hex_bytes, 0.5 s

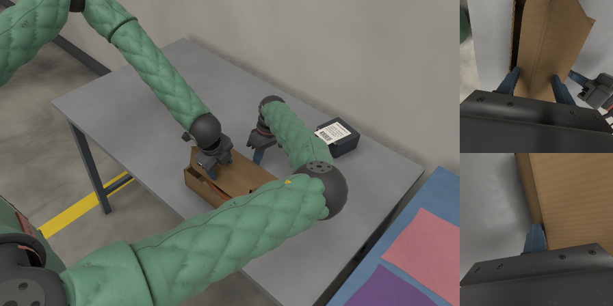R 95 978 907, -21 95 -23, -66 -31 -69, 0. L -23 901 813, 19 96 20, 65 -28 70, 64. Base. Camera 1052, 0 72 70, 100 -1 0

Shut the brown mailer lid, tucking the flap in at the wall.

800800800800800800FBC80081580F82080F8066C0800800800
